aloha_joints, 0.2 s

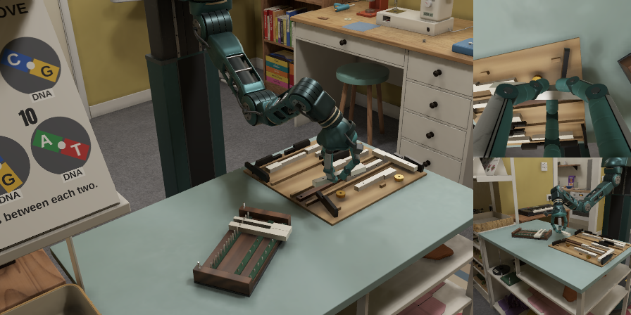R joints 12 54 70 36 -98 137, 649 -45 111, 0 5 -100, -70 -72 -4, 17, tips 0 -14 152, 13 7 152, -19 11 152. Torso joints 538. Base. Camera 1479 -984 836, -71 53 -47, 62 78 -6
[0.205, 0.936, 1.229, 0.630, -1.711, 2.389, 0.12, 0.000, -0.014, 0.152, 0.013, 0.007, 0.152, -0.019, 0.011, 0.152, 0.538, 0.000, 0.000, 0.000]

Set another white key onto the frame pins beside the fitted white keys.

[0.303, 0.888, 1.358, 0.553, -1.728, 2.534, 0.02, -0.001, -0.012, 0.151, 0.009, 0.007, 0.150, -0.012, 0.007, 0.149, 0.538, 0.000, 0.000, 0.000]
